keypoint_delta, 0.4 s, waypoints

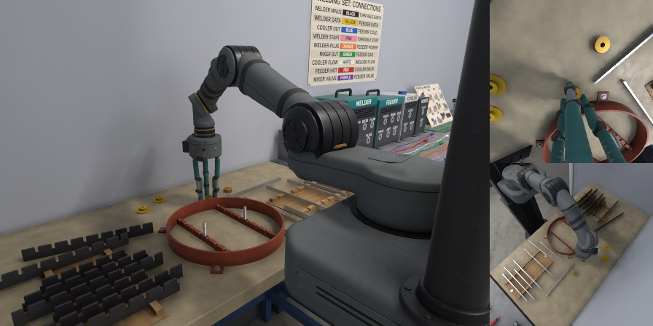R -122 414 973, 0 100 -1, 75 0 66, 34. Base. Camera 440, 0 30 95, 100 1 0

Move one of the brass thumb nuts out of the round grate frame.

R500503499525500524475500480 B500500500
